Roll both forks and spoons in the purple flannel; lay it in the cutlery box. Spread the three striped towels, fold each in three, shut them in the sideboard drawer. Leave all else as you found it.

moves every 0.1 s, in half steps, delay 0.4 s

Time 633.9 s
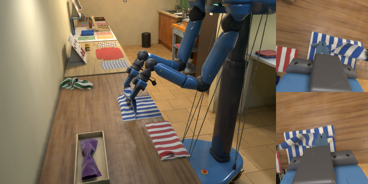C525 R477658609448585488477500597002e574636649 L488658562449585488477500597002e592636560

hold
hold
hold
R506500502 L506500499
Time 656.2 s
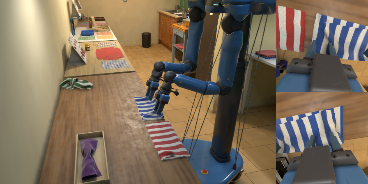C525 R515677606468595494481500598050e595640657 L526677557468595494480500598040e622641557

R450434560499510512500 L463434520499500512500
R447438558499512512500 L461438518498500509500
R444442555500512510500 L458442516498500509500
R439444554501512508500 L454444515498500509500
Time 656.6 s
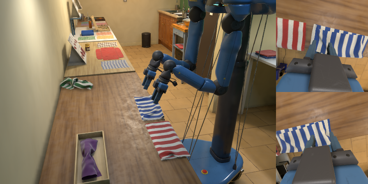C525 R506660617460591494487500599050e592640657 L520660561459591492480500598040e615640557

R436448555502512507500 L450448513498500506500
R432452554502512507500 L446454512498500506500
R434460551500512507500 L448460513500500507500
R443468542500510507500 L454468511500500507500
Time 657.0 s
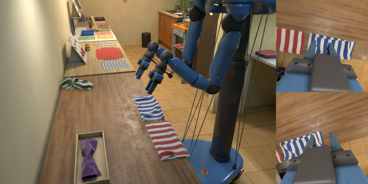C525 R494646630452588498496501600050e584639655 L510646565453588491480500598040e604639560

R460478530501508506500 L468478506
R476486519 L480486503
R491494508 L492494501499500502500
R499496502
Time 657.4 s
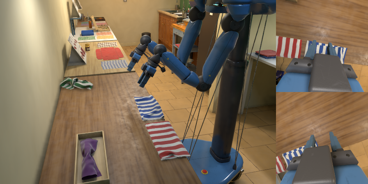C525 R481638640449586502504500600050e574636655 L500638567450586490480500598040e594636562

R500498500
hold
B501500500
B504497500
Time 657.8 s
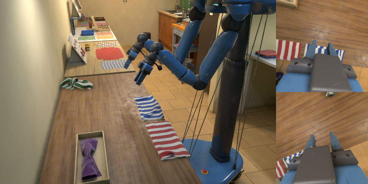C525 R476636644447585503506500600050e569634655 L496636568448585489480500598040e589634563

B509492500
B514486500
B520481499
B524477499
B528473499
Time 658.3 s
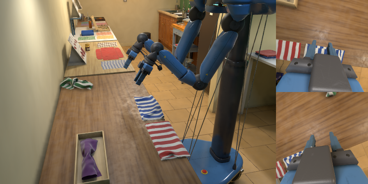C525 R476635644447585503506500600050e568634656 L496635568448585489480500598040e589634563

B531470499
B533469499
B533469500
B533469500
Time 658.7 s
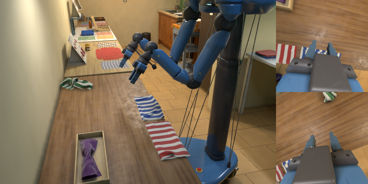C525 R464635652447585503507500600050e555634664 L484636576448585490480500598040e575634572

B532470499
B529472499
B525476499
B521480499
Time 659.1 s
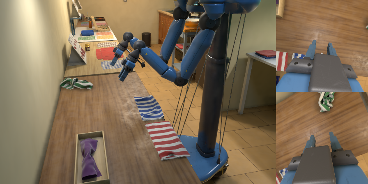C525 R447636663447585503507500600050e538634675 L467636587448585490480500598040e558634583

B516484500
B511490500
B505496500
hold
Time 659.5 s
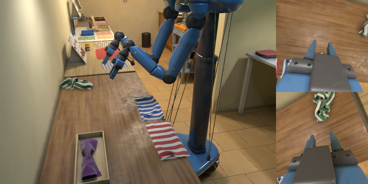C525 R433636672447585504507500600050e527634683 L453636596448585490481500598040e546634590

hold
hold
hold
hold
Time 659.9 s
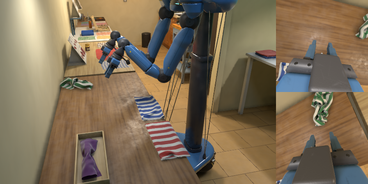C525 R427636676447585503507500600050e521634686 L447636600448585490481500598040e540634594

hold
hold
hold
R501500498503496500460
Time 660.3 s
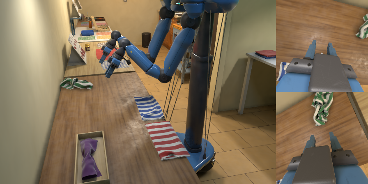C525 R428635675447585504507500600050e521634686 L448636599448585490481500598040e541634594

R498504499503492500460 L502500501500502500500
R496508499506484499460 L502502501500504500500
R494512498510476497460 L502502501499504502500
R494514495512470497470 L503502500499504502500
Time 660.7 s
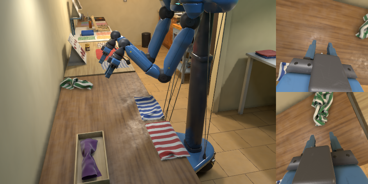C525 R428635676447585504507500600050e521634686 L448636600448585490481500598040e541634594

R492514494514468495500 L503502500502506501500
R492516494514466495500 L503502500502506501500
R492518494512466497500 L504502501499506502500
R491518496514466498500 L503502502499506502500
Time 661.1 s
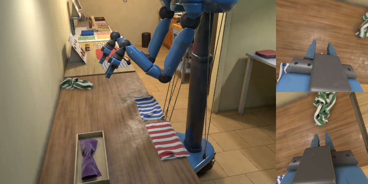C525 R427637675448585501495495600016e521634687 L448636600448585491483500599040e541635593

R491516496515466496500 L503502502500506503500
R491516496514466495500 L503502500502506501500
R492518494514466495500 L503502500500508500500
R490518493514466495500 L503502500499506502500
